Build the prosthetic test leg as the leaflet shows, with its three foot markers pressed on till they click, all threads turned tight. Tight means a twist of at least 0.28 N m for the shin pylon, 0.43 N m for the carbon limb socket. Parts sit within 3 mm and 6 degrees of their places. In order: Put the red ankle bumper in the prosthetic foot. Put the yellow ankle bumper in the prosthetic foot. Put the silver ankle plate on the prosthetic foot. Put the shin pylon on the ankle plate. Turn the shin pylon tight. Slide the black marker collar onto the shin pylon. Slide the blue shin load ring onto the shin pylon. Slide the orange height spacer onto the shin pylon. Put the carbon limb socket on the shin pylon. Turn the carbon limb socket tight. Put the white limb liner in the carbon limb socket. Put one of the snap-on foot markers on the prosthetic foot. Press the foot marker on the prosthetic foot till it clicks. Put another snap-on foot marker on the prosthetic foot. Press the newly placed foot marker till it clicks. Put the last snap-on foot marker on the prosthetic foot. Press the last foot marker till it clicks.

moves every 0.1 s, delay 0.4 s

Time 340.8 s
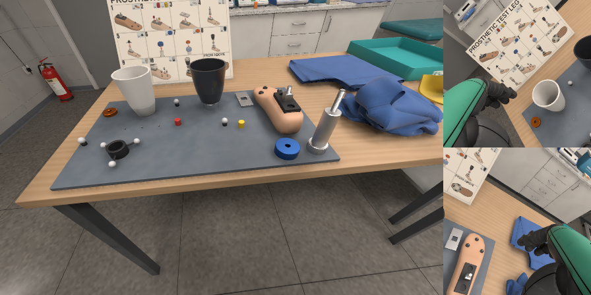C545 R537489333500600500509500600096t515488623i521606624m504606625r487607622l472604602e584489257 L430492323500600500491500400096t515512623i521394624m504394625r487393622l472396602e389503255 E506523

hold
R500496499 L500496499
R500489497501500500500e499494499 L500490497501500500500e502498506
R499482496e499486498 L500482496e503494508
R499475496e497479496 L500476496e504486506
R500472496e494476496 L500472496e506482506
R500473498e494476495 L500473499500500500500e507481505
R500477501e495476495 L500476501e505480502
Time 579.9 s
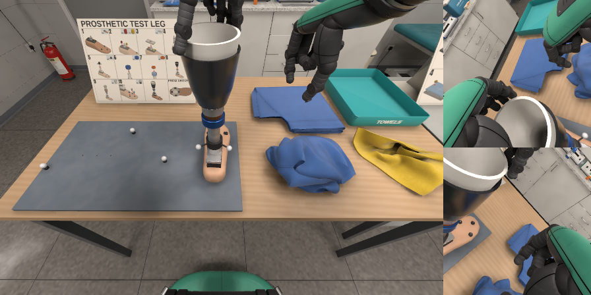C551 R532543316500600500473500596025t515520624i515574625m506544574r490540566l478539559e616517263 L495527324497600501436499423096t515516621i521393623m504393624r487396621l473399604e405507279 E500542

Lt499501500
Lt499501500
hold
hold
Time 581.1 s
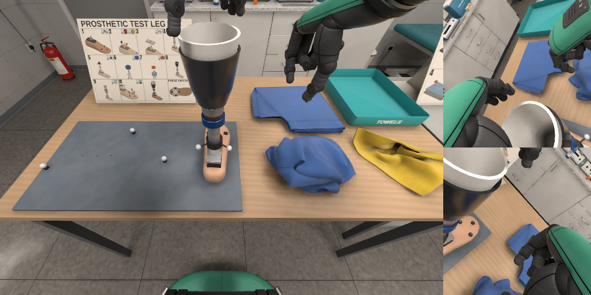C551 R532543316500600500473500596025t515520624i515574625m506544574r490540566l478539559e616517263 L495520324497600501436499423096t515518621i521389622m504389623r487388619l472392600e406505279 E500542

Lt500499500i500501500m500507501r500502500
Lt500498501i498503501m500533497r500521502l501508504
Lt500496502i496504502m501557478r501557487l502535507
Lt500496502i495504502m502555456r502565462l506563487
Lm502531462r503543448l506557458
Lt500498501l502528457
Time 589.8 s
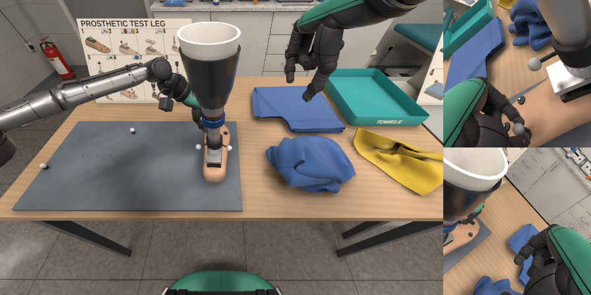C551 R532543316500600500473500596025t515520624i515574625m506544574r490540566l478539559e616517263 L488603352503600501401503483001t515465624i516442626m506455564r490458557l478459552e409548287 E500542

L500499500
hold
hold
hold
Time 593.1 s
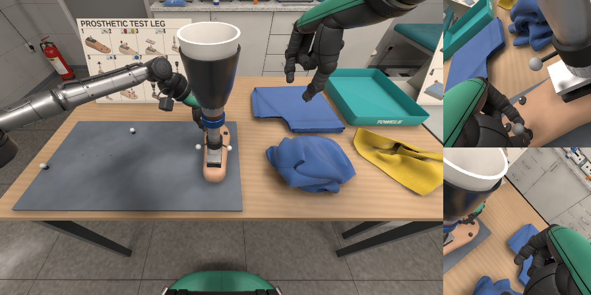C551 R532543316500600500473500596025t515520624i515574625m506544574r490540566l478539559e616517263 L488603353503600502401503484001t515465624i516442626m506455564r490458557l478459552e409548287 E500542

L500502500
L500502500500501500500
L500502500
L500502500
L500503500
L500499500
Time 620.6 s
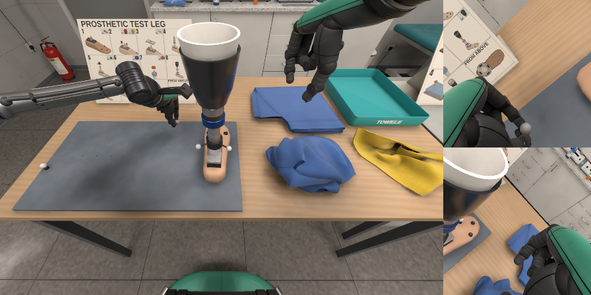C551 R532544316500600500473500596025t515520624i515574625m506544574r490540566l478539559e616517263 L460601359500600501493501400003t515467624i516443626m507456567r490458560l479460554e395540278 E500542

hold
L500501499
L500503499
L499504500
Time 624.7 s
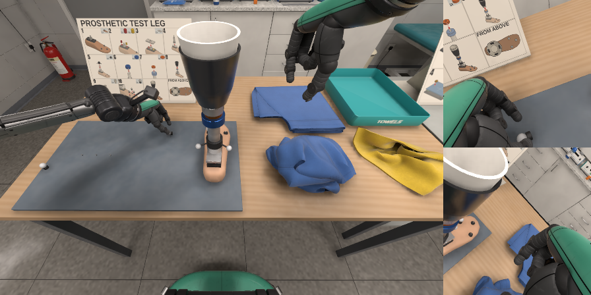C551 R532543316500600500473500596025t515520624i515574625m506544574r490540566l478539559e616517263 L452607358537593504507502400014t515473625i515432626m506457574r490460566l478461560e385545265 E500542

L498500500500499498500
Le500496501
hold
hold
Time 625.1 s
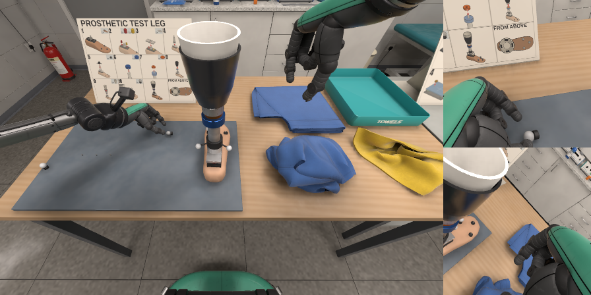C551 R532543316500600500473500596025t515520624i515574625m506544574r490540566l478539559e616517263 L448607357556583508514500401014t515474624i515432626m507457574r490460566l478461560e381546259 E500542

hold
hold
L505507499500501500500
L510513499500502500500
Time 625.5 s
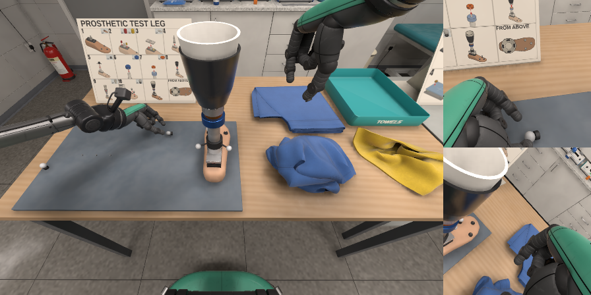C551 R532543316500600500473500596025t515520624i515574625m506544574r490540566l478539559e616517263 L448607357557581509515500401014t515474624i515432626m507457574r490460566l478461560e381545259 E500542

L511515500
L509512501
L505508500
L502502500
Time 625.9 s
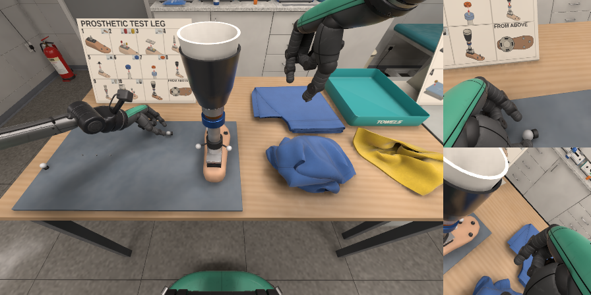C551 R532543316500600500473500596025t515520624i515574625m506544574r490540566l478539559e616517263 L449609357557582508513500401014t515474624i515432626m507457574r490460566l478461560e382546260 E500542

hold
Lt500497500i500503500
Lt500495500i500505500
Li500506500
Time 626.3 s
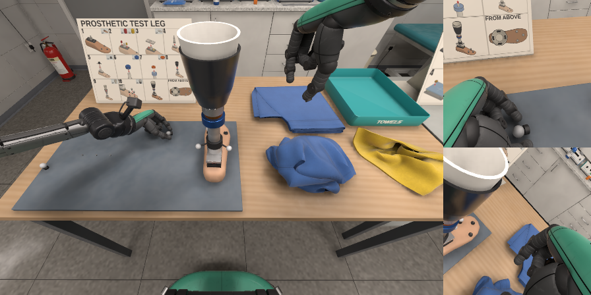C551 R532543316500600500473500596025t515520624i515574625m506544574r490540566l478539559e616517263 L452613357557582508513500401014t515474624i515432626m507457574r490460566l478461560e383548262 E500542

Lt499495500i500507500
Lt500496500i501507499
Lt500496500i501509499
Lt500496500i501508499
Lt500499500i500501500
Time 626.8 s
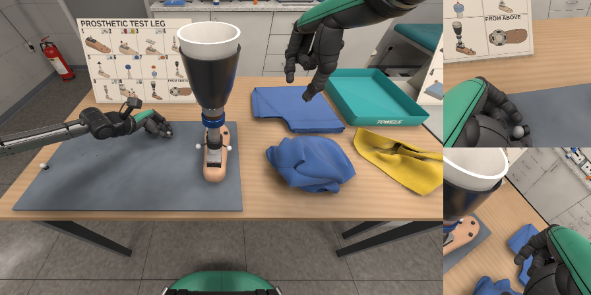C551 R532543316500600500473500596025t515520624i515574625m506544574r490540566l478539559e616517263 L452613358557582508513501401009t515470624i515434626m507457574r490460566l478461560e383548262 E500542

Lt500496498i501505498m500500499r500500499l501500499
Lt500491497i501509496m500500497r500500497l501500497
hold
Lm500500497r500500497l501500497
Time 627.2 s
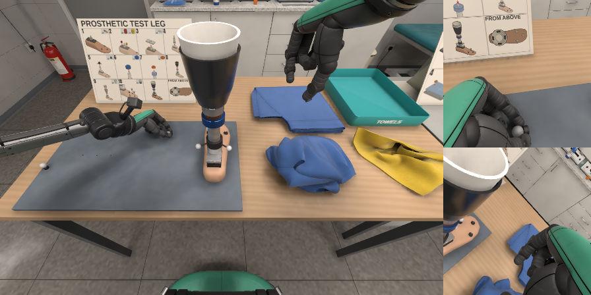C551 R532543316500600500473500596025t515520624i515574625m506544574r490540566l478539559e616517263 L452613358557582508513500401002t515466625i516441626m507457574r490460566l478461560e383548262 E500542

Li501507498m500500497r500500497
Lm500500497r500500497l501500498
Lm500500497r500500497l500500498
L500499500
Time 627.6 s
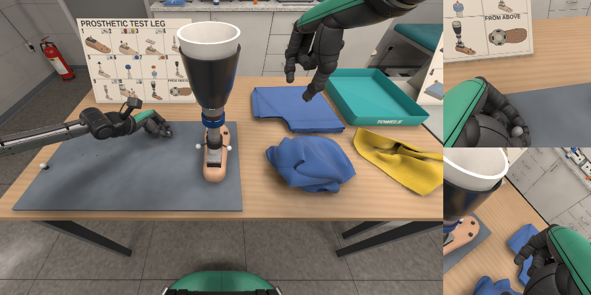C551 R532543316500600500473500596025t515520624i515574625m506544574r490540566l478539559e616517263 L452613357557582508513500401001t515466624i516443625m507456572r490460564l479461557e383548262 E500542

L500490500m500500497r500499497l500500498
L500481500501501502500t501492498i501507498m500500497l500499498
L500482500503504507500t501495499i500504499
L500489499504507513500t501496499i500503499m500499500r499498500l500499500
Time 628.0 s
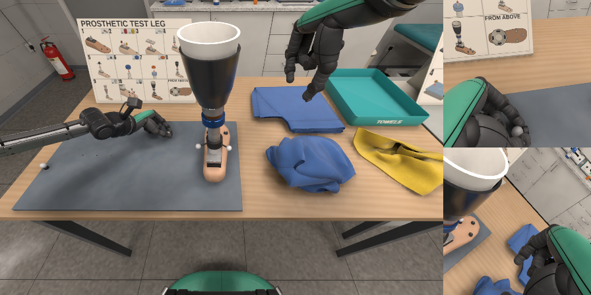C551 R532543316500600500473500596025t515520624i515574625m506544574r490540566l478539559e616517263 L452613357557582508513500401001t515466624i516443625m507456568r490460560l479461555e383548262 E500542

L500494499505508516500t501497499m500500502r499499502l500500501
L500496499506509517500l500500502
L501497499506509517500i501504499m500500502
L501498499505509516500
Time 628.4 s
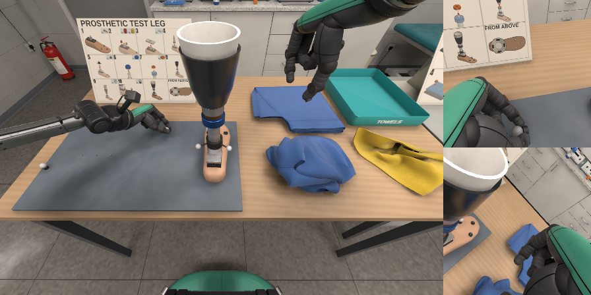C551 R532543316500600500473500596025t515520624i515574625m506544574r490540566l478539559e616517263 L452608357554584508510502401001t515465624i516442625m507456565r491459558l479460552e383546262 E500542

L501499499505508516500e503494506
L501499498505508517500
L501498498505509517500
L501499499505509517500
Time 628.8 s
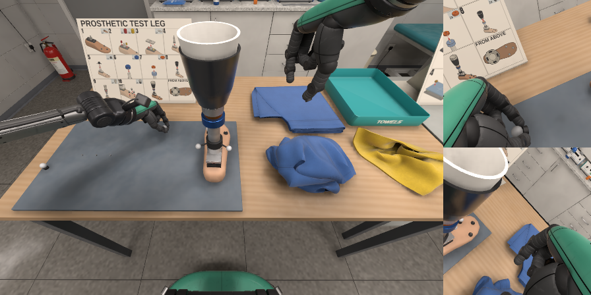C551 R532543316500600500473500596025t515520624i515574625m506544574r490540566l478539559e616517263 L452606357533594509496511401002t515466624i516442625m507456567r490458559l478460554e383545263 E500542

L501500499506509516500
L500500498506508516500
L500500498506508517500
L501500498505509517500
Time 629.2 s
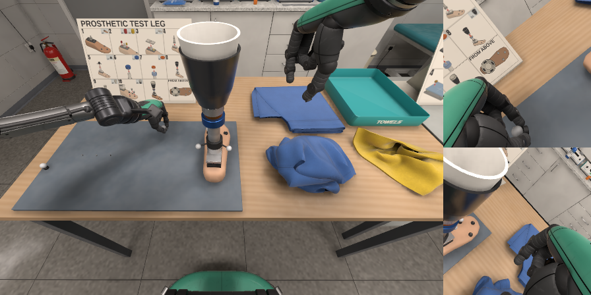C551 R532543316500600500473500596025t515520624i515574625m506544574r490540566l478539559e616517263 L451606357510599514480515403002t515466624i516442626m507456567r490458560l478460554e385543266 E500542

L500501498505509516500
L500501498505508516500
L501501498506508517500e504497506
L500502498506509517500
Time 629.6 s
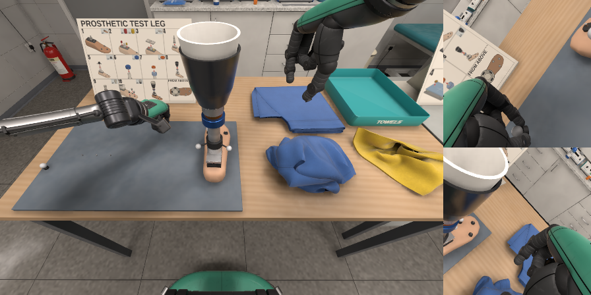C551 R532543316500600500473500596025t515520624i515574625m506544574r490540566l478539559e616517263 L450606357487597522464516408002t515466624i516442626m507456567r490458560l478460554e386543268 E500542

L500502497505509516500
L500503497505508516500
L500504498505508516500
L499506498505508515500
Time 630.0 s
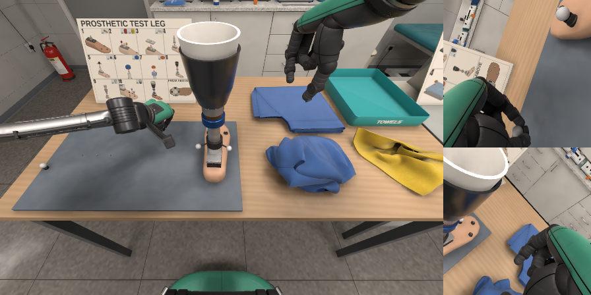C551 R532543316500600500473500596025t515520624i515574625m506544574r490540566l478539559e616517263 L450606356468589532449512415002t515466624i516442626m507456567r490458560l478460554e388542270 E500542

L499509498504506510500
L500511499502503506500
L500507500
L500503499
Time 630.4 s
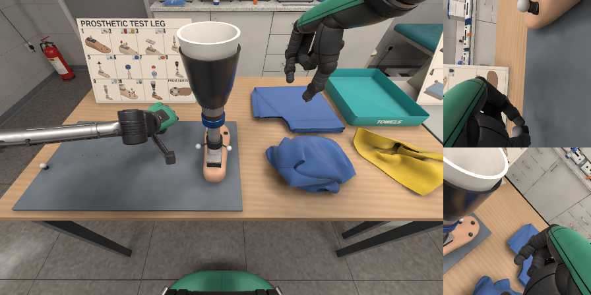C551 R532543316500600500473500596025t515520624i515574625m506544574r490540566l478539559e616517263 L449607356452576543437504423002t515466624i516442626m507456567r490458560l478460554e389542272 E500542

hold
hold
hold
L500502500
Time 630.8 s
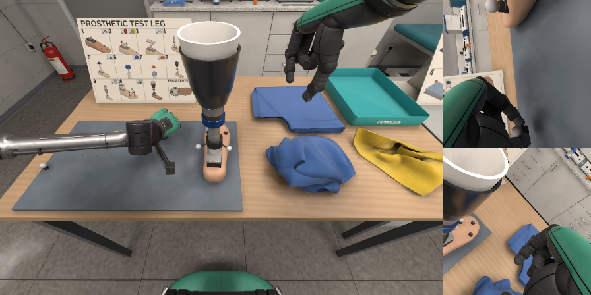C551 R532543316500600500473500596025t515520624i515574625m506544574r490540566l478539559e616517263 L449610356447569549432500426002t515466624i516442626m507456567r490458560l478460554e391544273 E500542

L500504500500501501500
L500504500
L500504500500500501500e502498503
L500504500
L500502500
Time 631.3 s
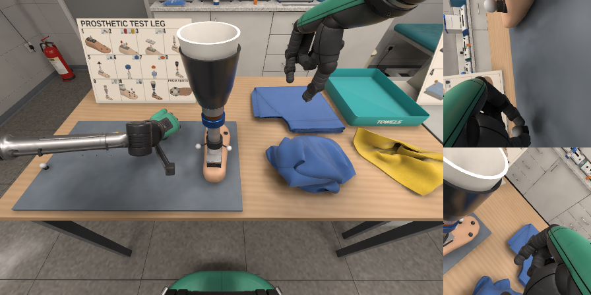C551 R532543316500600500473500596025t515520624i515574625m506544574r490540566l478539559e616517263 L448611355447569549433500426002t515466624i516442626m507456567r490458560l478460554e391544273 E500542

L500502500
L500502500
L500500500t502496499r500500501
Lt502495499i500504499
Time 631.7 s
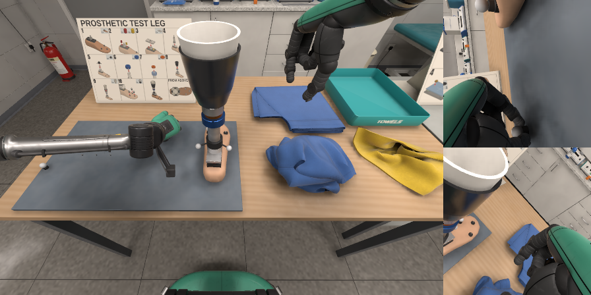C551 R532543316500600500473500596025t515520624i515574625m506544574r490540566l478539559e616517263 L448613355446568549432499427002t515466624i516442626m507456567r490458560l478460554e391544274 E500542

hold
Lr500500499
hold
hold
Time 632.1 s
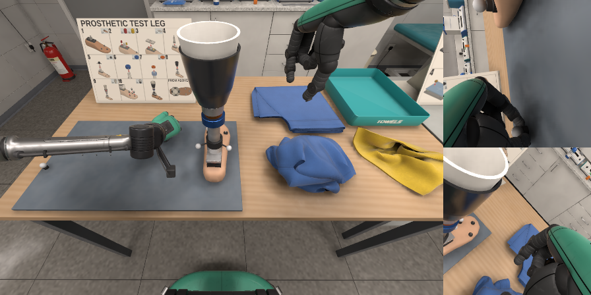C551 R532543316500600500473500596025t515520624i515574625m506544574r490540566l478539559e616517263 L448613356446568549432499427002t515466624i516442625m507456567r490458560l478460554e391545274 E500542

Lt500496499
Lt500499500i500502500
Lt500501500i500499500
Lt500501500
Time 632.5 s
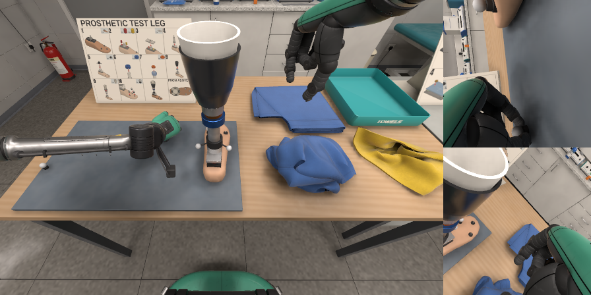C551 R532543316500600500473500596025t515520624i515574625m506544574r490540566l478539559e616517263 L448613356446568549432499427002t516466624i516442626m507456567r490458560l478460554e391544274 E500542

Lt500502500i500498500
Lt500502500i499497500
L500499499t500504500i499494500r500500501
Lt500506500i499491500m500501503r500501503l500500502
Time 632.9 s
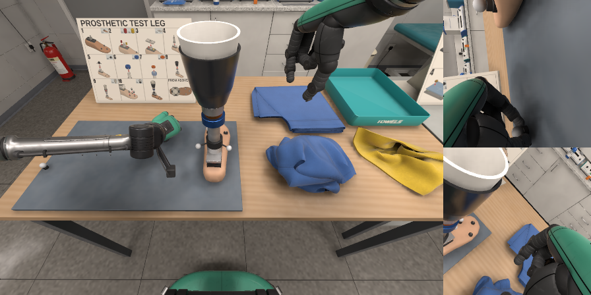C551 R532543316500600500473500596025t515520624i515574625m506544574r490540566l478539559e616517263 L448613356446568549432499427003t516467624i516441626m507456567r490458560l478460554e391544274 E500542

Lm500502504r500501505
Li500497500m499501505
Lm499500502l500500502
Lm500499502r500500502
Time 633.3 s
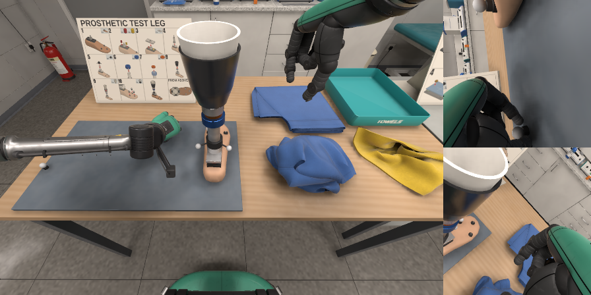C551 R532543316500600500473500596025t515520624i515574625m506544574r490540566l478539559e616517263 L448613355446568549432499427009t516470624i515437626m507456568r490459560l478460554e391544274 E500542

hold
Ll501500501
Lm500500501
hold
Ll500501501
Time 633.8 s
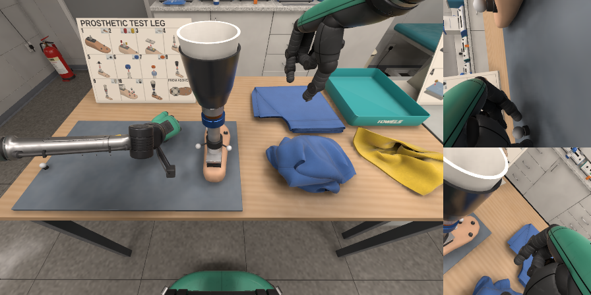C551 R532543316500600500473500596025t515520624i515574625m506544574r490540566l478539559e616517263 L448613355446568549432499427015t516474624i515432626m506457573r490460565l478460558e391544274 E500542

hold
L500493500
L500485500499500499500t500499500
L499484501495500495500
L498487502492499491500
L498490502490498488500
L498492502489499487500
